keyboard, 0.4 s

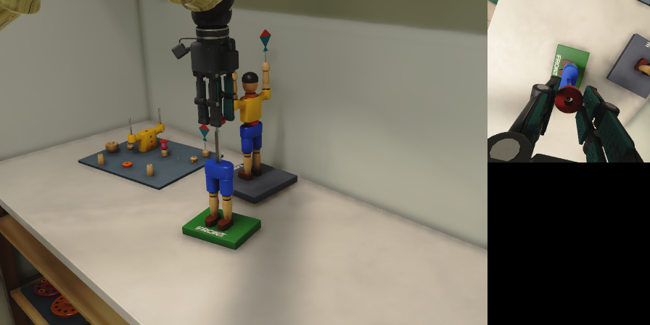R -65 323 1012, -1 100 0, 55 0 84, 33. Base. Camera 598, -1 39 92, 100 3 0

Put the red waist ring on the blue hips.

> a1 f5 x10
